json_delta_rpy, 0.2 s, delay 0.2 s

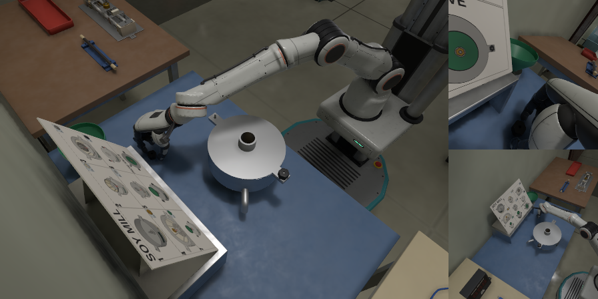R 848 -299 21, 16 7 -98, 42 -91 0, 24, tips 21 35 176, 22 99 178, 9 62 105, -14 57 94, -30 56 85. Base. Camera 1032 284 888, -37 -42 -83, -78 62 4

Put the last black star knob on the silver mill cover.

{"arm": {"grip": 0.08, "thumb": {"thumb_x": -0.9, "thumb_y": 10.1, "thumb_z": 0.0}, "index": {"index_x": 0.2, "index_y": -10.4, "index_z": 0.1}}}
